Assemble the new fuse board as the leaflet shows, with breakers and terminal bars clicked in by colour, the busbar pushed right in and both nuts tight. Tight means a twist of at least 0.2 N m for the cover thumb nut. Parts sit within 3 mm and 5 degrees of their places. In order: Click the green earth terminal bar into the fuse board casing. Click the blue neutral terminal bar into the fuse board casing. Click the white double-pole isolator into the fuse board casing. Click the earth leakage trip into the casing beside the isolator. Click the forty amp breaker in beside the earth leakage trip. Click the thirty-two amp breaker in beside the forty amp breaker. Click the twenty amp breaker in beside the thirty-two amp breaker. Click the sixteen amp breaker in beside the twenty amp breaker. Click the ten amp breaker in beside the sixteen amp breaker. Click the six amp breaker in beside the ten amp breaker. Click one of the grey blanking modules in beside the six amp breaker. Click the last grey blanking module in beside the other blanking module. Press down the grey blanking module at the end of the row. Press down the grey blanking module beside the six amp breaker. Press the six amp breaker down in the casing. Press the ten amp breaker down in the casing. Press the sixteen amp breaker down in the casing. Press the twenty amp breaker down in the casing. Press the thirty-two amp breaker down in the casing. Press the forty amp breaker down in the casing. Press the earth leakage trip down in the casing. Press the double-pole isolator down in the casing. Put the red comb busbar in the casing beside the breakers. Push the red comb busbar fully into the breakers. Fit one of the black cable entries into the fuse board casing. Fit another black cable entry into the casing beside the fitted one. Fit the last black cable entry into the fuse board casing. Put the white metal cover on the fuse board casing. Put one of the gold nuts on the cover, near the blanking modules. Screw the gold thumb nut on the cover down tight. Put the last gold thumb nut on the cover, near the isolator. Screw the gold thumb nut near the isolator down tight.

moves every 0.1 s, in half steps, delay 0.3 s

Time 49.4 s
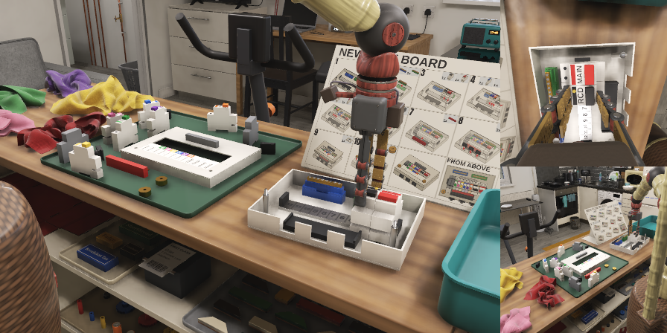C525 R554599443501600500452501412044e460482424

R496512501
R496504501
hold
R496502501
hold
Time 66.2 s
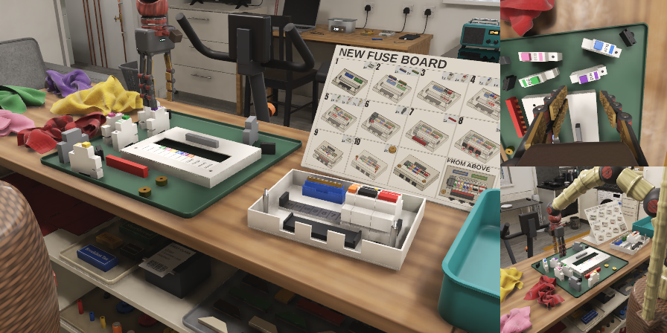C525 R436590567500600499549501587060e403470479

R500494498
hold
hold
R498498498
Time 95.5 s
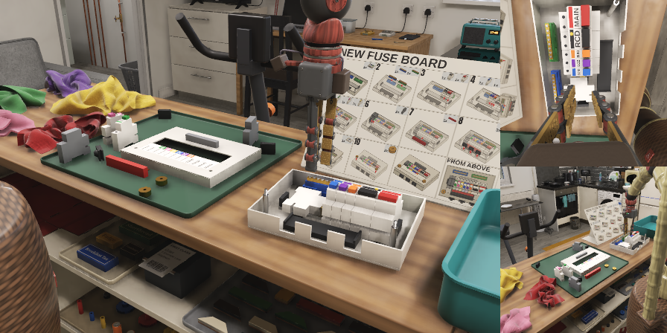C525 R532588454500600500453500412030e444467428

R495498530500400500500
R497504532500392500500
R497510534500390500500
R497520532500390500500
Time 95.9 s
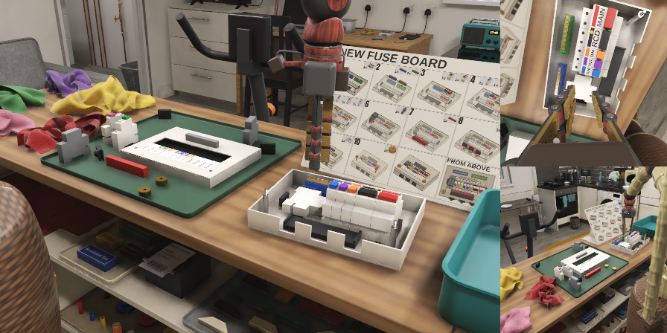C525 R532587458500600500494500400030e444468430

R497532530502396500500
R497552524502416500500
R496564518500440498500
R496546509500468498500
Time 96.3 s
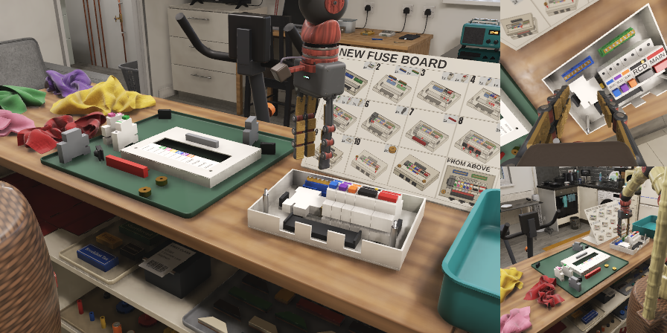C525 R532591464500600500565499424060e446471433

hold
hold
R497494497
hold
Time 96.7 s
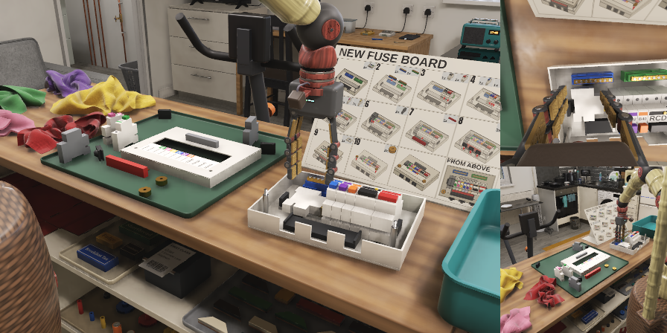C525 R532602468500600500588500453061e449475436

R498510500
R494530501
R492544500500502500500
R492542498
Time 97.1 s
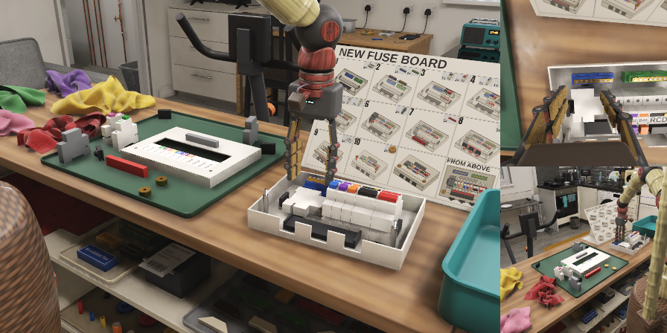C525 R532602468501600500588499452061e449475436

R496526499502500500476
R496510499
R498498500500500498500
hold
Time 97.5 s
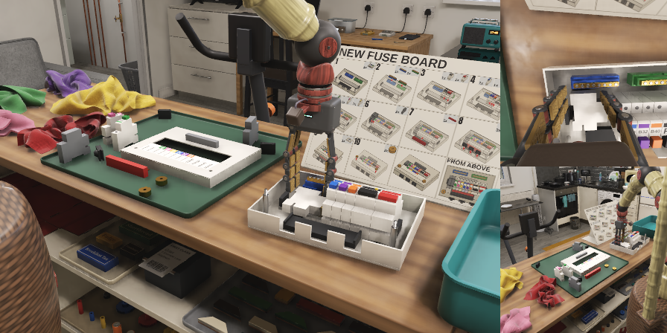C525 R532610468500600500587500451061e452479437

hold
hold
hold
hold
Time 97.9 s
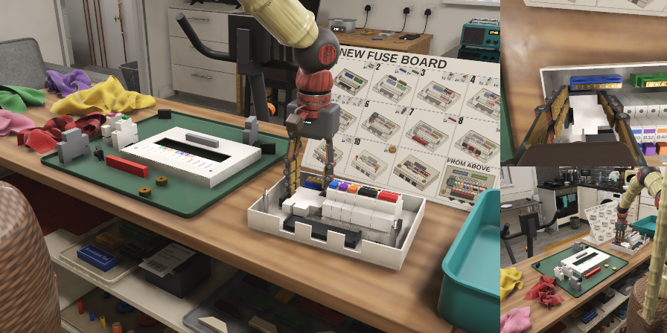C525 R531611467501600501588499452049e452479437

hold
hold
R496478499
R494448501
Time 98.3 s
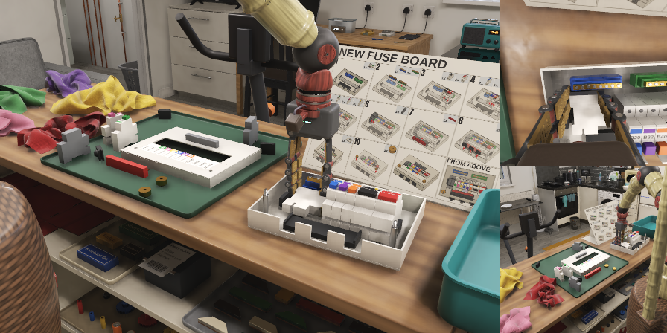C525 R532611467501600500587499452048e452479437

R477416503
R447398509500502500500
R412412517500504502500
R386446524500506502500
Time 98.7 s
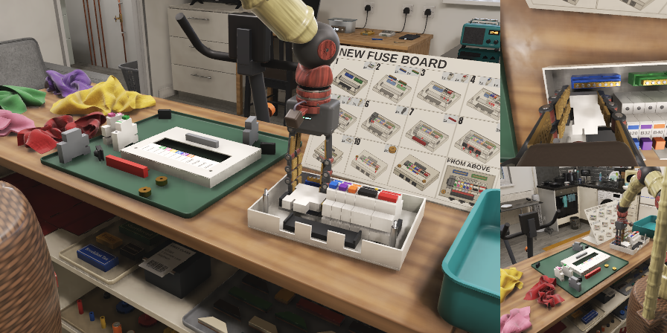C525 R531605468501600501588499452048e448474435

R369486526497506503500
R365504527498506502500
R363512527499506504500
R363514525
